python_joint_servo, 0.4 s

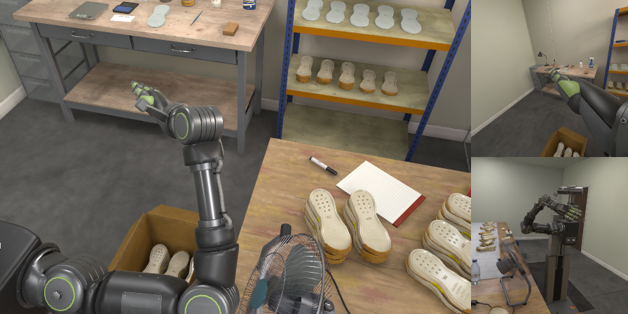R joints 139 90 89 109 -42 -74 39, 382 -153 587, -12 79 -60, 97 23 10, 25, tips 53 94 69, 28 130 89, 5 140 91, -18 130 91, -41 113 77. Torso joints 762. Camera -190 -534 1110, 69 19 -70, 27 -96 0
arm.servo_j([2.422, 1.568, 1.557, 1.911, -0.733, -1.291, 0.672])
arm.gripper.move(0.025)
arm.move_thumb(0.053, 0.094, 0.069)
arm.move_index(0.028, 0.130, 0.089)
arm.move_middle(0.005, 0.140, 0.091)
arm.move_ring(-0.018, 0.130, 0.091)
arm.move_little(-0.041, 0.113, 0.077)
torso.move(0.762)

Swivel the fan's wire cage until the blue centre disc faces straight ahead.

arm.servo_j([2.359, 1.520, 1.493, 1.842, -0.641, -1.422, 0.316])
arm.move_index(0.028, 0.133, 0.085)
arm.move_middle(0.005, 0.140, 0.092)
arm.move_ring(-0.018, 0.132, 0.088)
arm.move_little(-0.041, 0.112, 0.077)
